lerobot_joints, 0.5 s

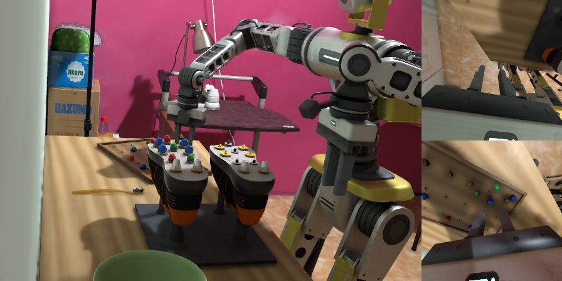R joints 91 89 -121 116 -104 64 -23, 303 -409 863, 0 0 -100, -80 60 0, 30. L joints 46 83 -34 123 -87 103 30, 330 359 1047, 0 0 -100, -14 -99 0, 30. Torso joints 458. Base. Camera 892 1043 1350, -41 -87 -28, -91 39 12
{"right_j1.pos": 91.4, "right_j2.pos": 89.4, "right_j3.pos": -120.6, "right_j4.pos": 116.3, "right_j5.pos": -104.3, "right_j6.pos": 64.1, "right_j7.pos": -22.6, "right_grip.pos": 27, "left_j1.pos": 46.3, "left_j2.pos": 82.9, "left_j3.pos": -34.4, "left_j4.pos": 123.0, "left_j5.pos": -87.4, "left_j6.pos": 102.7, "left_j7.pos": 29.8, "left_grip.pos": 28, "t1.pos": 458.2, "forward.pos": 0.0, "left.pos": 0.0, "turn_left.pos": 0.0}

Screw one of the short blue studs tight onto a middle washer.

{"right_j1.pos": 87.4, "right_j2.pos": 86.5, "right_j3.pos": -122.7, "right_j4.pos": 111.9, "right_j5.pos": -105.4, "right_j6.pos": 57.6, "right_j7.pos": -25.9, "right_grip.pos": 27, "left_j1.pos": 46.3, "left_j2.pos": 82.8, "left_j3.pos": -34.4, "left_j4.pos": 123.0, "left_j5.pos": -87.4, "left_j6.pos": 102.7, "left_j7.pos": 29.9, "left_grip.pos": 28, "t1.pos": 458.3, "forward.pos": 0.0, "left.pos": 0.0, "turn_left.pos": 0.0}
